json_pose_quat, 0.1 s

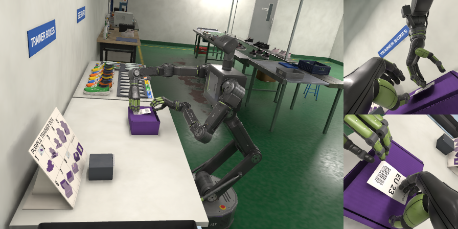R 575 -79 116, -7 -15 -99, 1 99 -15, 62, tips 15 9 124, 21 86 126, 4 85 126, -12 85 121, -28 87 109. L 473 -27 140, 88 8 -48, -47 -6 -88, 27, tips 15 -26 125, 21 -68 125, 4 -68 125, -13 -69 122, -27 -71 110. Base. Camera 782 1703 839, -23 -89 -39, -97 20 12
{"right": {"position": [0.575, -0.079, 0.116], "rotation": [0.036, -0.008, -0.996, 0.076], "gripper": 0.062, "thumb": [0.015, 0.009, 0.124], "index": [0.021, 0.086, 0.126], "middle": [0.004, 0.085, 0.126], "ring": [-0.012, 0.085, 0.121], "little": [-0.028, 0.087, 0.109]}, "left": {"position": [0.473, -0.027, 0.140], "rotation": [0.373, -0.640, 0.573, -0.350], "gripper": 0.027, "thumb": [0.015, -0.026, 0.125], "index": [0.021, -0.068, 0.125], "middle": [0.004, -0.068, 0.125], "ring": [-0.013, -0.069, 0.122], "little": [-0.027, -0.071, 0.110]}, "base": [0.000, 0.000, 0.000]}

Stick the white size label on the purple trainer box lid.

{"right": {"position": [0.576, -0.075, 0.112], "rotation": [0.039, -0.030, -0.996, 0.079], "gripper": 0.057, "thumb": [0.015, 0.012, 0.124], "index": [0.021, 0.084, 0.125], "middle": [0.004, 0.083, 0.125], "ring": [-0.012, 0.082, 0.121], "little": [-0.028, 0.084, 0.109]}, "left": {"position": [0.469, 0.012, 0.158], "rotation": [0.373, -0.641, 0.573, -0.349], "gripper": 0.045, "thumb": [0.015, -0.016, 0.125], "index": [0.021, -0.078, 0.125], "middle": [0.004, -0.078, 0.125], "ring": [-0.013, -0.079, 0.122], "little": [-0.028, -0.081, 0.109]}}
